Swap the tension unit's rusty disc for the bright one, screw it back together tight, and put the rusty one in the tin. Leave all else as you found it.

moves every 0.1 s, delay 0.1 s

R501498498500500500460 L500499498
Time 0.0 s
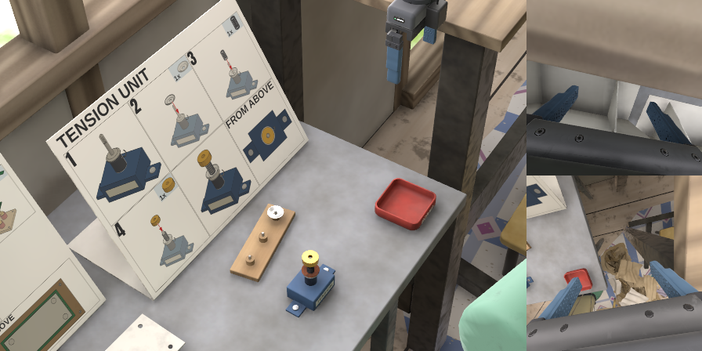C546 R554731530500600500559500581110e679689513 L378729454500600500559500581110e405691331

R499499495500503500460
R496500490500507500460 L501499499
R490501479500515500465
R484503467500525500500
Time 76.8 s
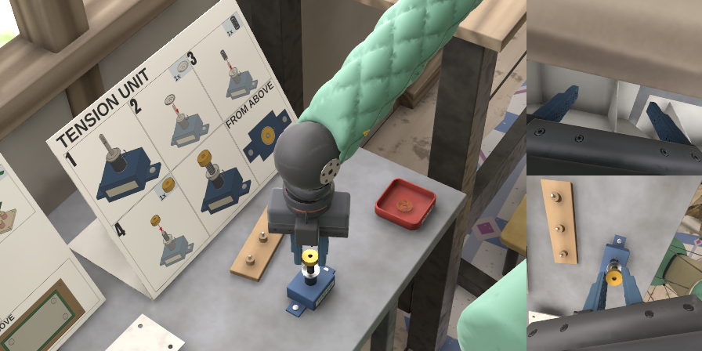C546 R508756449500600500597500477024e601652518 L378729454500600500559500581110e405691331

R500499499500555500500e494477482
R500499499501556500500
R500499499501557500500e492474478
R500499499501556500500
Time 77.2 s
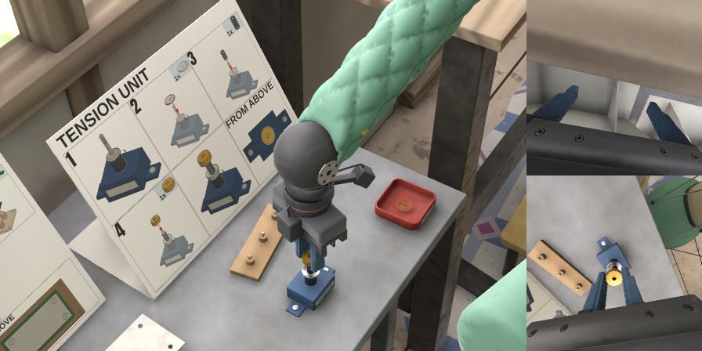C546 R508756449500600500551500414024e601641510 L378729454500600500559500581110e405691331

R500499499501556500500
R500498499501556500500e491476475
R500498499501557500500e492488487
R500498499500556500500e493498497
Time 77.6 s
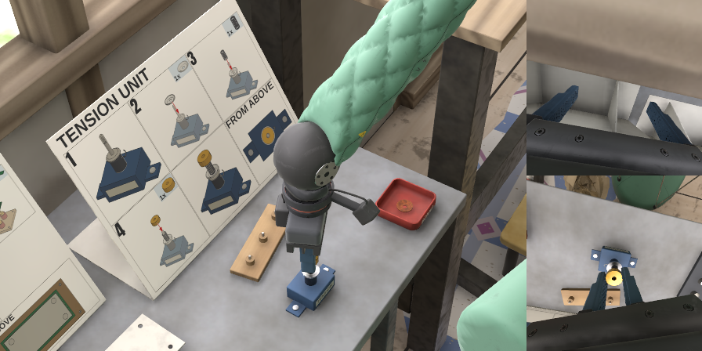C546 R508756449500600500470500404024e599630499 L378729454500600500559500581110e405691331

R500498499500555500500e493501501
R500498499501555500500e493503503
R500498499501556500500e493504504
R500498499500556500500e493503503
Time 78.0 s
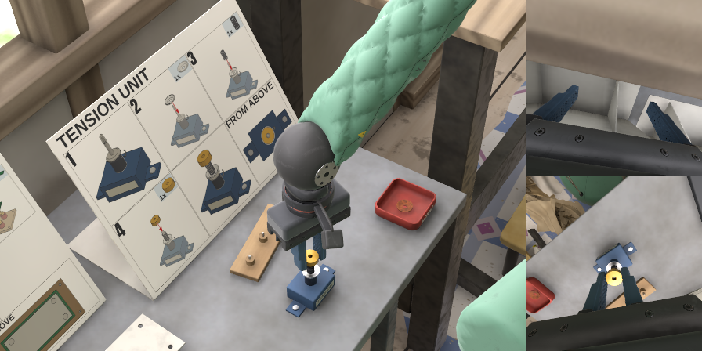C546 R508756449500600500411500455024e599628497 L378729454500600500559500581110e405691331

R500498498500556500500e493503503
R500498498500552500500e494511512
R500498498500545500500e496525526
R500498498500531500500e496526527
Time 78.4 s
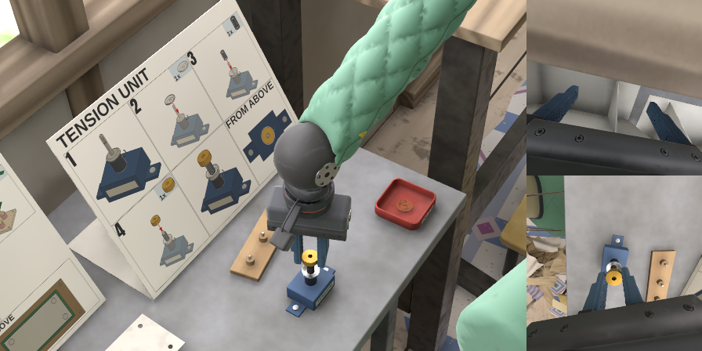C546 R508756449500600500405500531024e599629498 L378729454500600500559500581110e405691331

hold
R500498498500503501500
hold
hold
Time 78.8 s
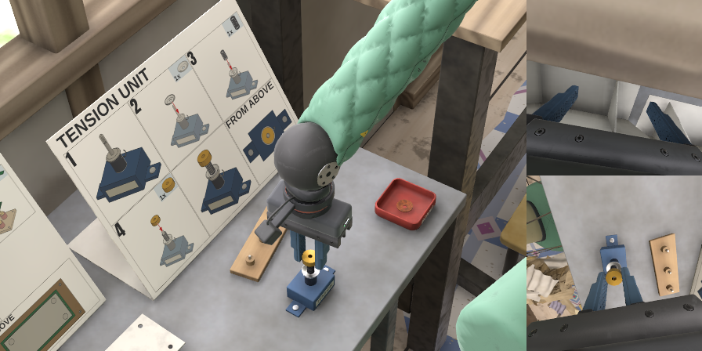C546 R508756449500600500413500550024e600635504 L378729454500600500559500581110e405691331

R500498499500499500510
R500498499500499500507
hold
hold
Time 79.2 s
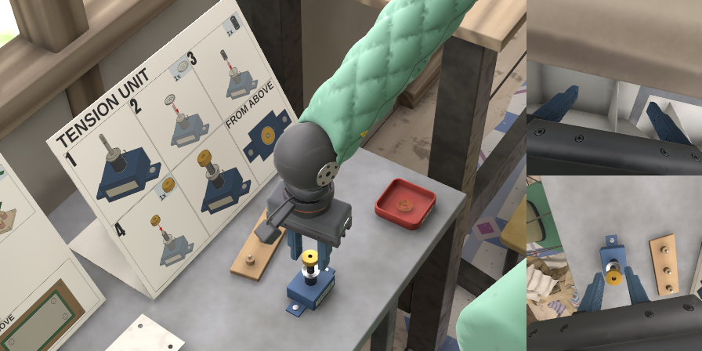C546 R508756449500600500413500549034e600635504 L378729454500600500559500581110e405691331

hold
R501499498500490500500e495523521
R501499499500475500500e495536532
R500500501500460500500
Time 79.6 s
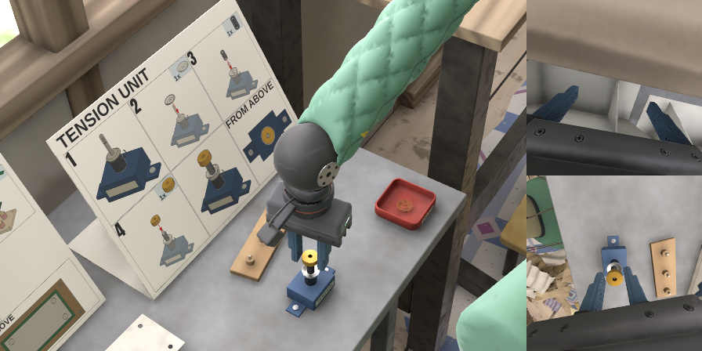C546 R508756448500600500408500540031e600638507 L378729454500600500559500581110e405691331

R500499500500450500500e495530523
R501499498500445500500
R501499498500445500500e495527519
R501498499500444500500e494527518
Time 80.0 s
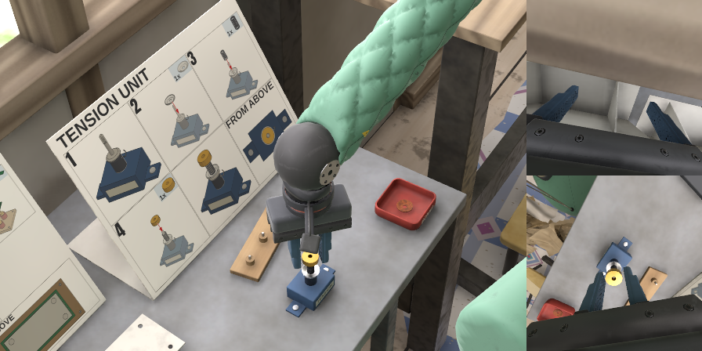C546 R508756449500600500405500469031e601650517 L378729454500600500559500581110e405691331

R500499499500445500500
R500499499500446500500e494524514
R500499499500446500500
R501499499500447500500e496513508
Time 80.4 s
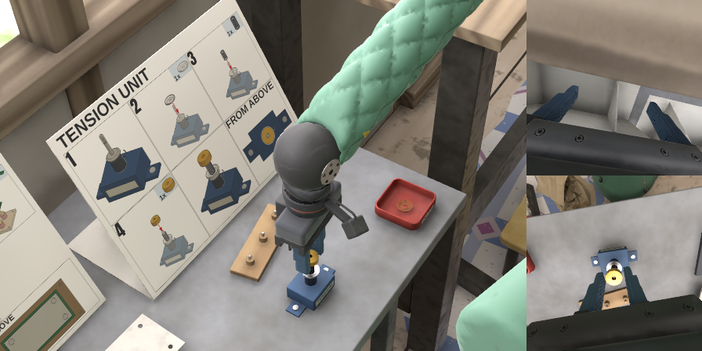C546 R508756449500600500456500410031e600659523 L378729454500600500559500581110e405691331

R501498499500447500500
R500498498500445500500e495517510
R500499498500444500500
R500499499500444500500e494522511
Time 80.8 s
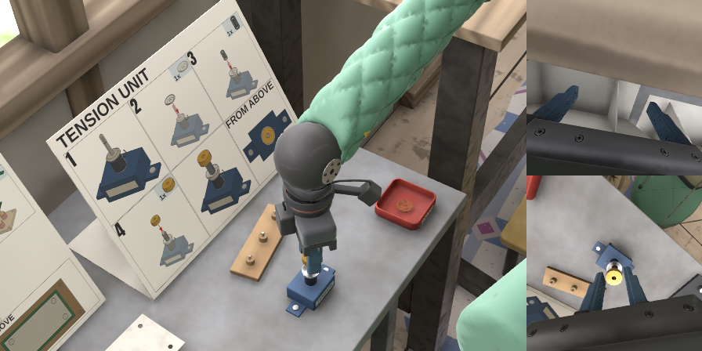C546 R508756449500600500533500406031e600665526 L378729454500600500559500581110e405691331

R501498499500444500500
R501499499500444500500e495520510
R500498499500444500500
R500499499500445500500e494520508
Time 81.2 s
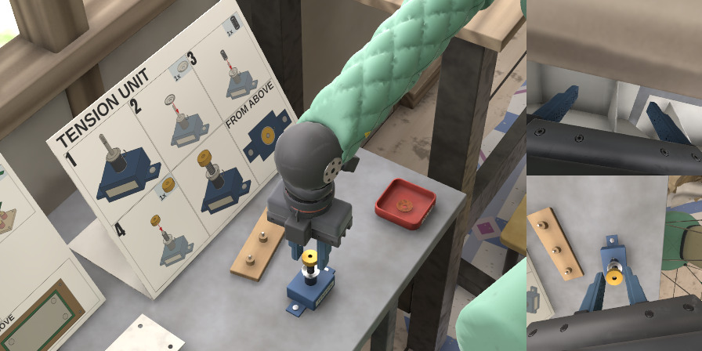C546 R508756449500600500592500460031e600672530 L378729454500600500559500581110e405691331

R500499498500444500500
R501499499500444500500e494519507
R501498499500443500500
R501499499500445500500e494518506
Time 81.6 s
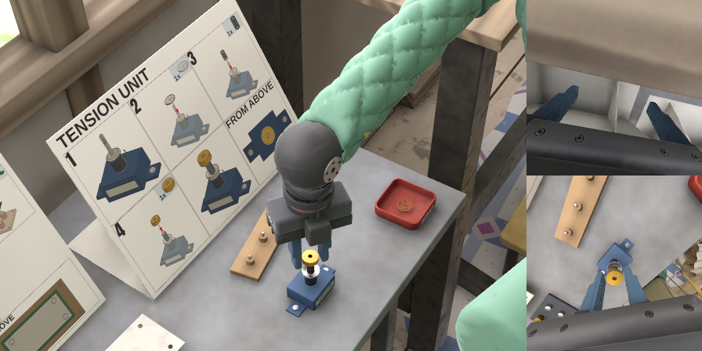C546 R508756449500600500592500539031e599678532 L378729454500600500559500581110e405691331

R500499498500444500500
R500499499500444500500e493518505
R500498499501447500500e495508503
R500499499501450500500e496499499
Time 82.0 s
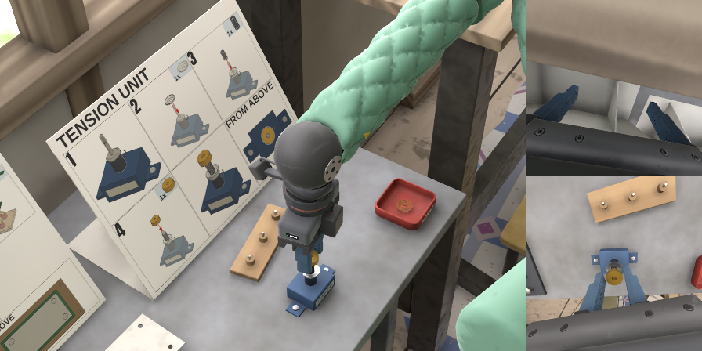C546 R508756449500600500535500594031e598684535 L378729454500600500559500581110e405691331

R500498498500455500500e499480492
R500498498500464500500e501470488
R500497498500480500500
R501499499
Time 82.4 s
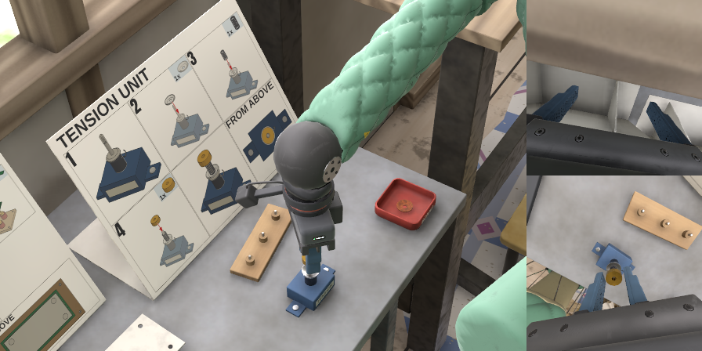C546 R508756449500600500476500597031e599677532 L378729454500600500559500581110e405691331

hold
hold
R500498499501500500481
hold
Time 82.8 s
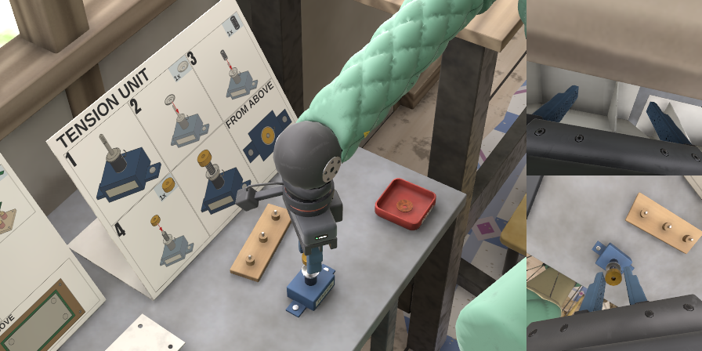C546 R508756449500600500475500597031e599675531 L378729454500600500559500581110e405691331

R500498498500500500500
hold
hold
R500499499500512500500
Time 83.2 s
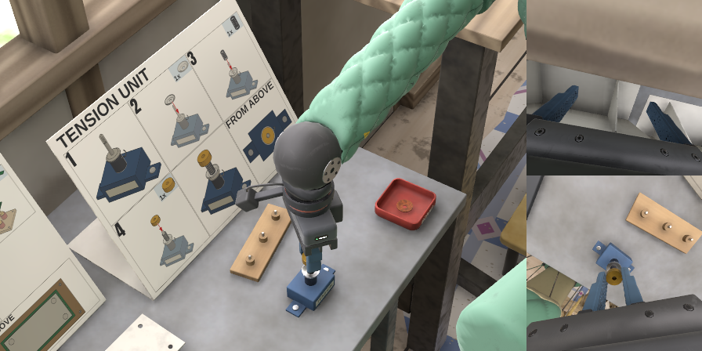C546 R508756449500600500474500597024e599675531 L378729454500600500559500581110e405691331

R500499499500527500500
R500499499500542500500
R500499499500550500500e499488495
R500499499500555500500
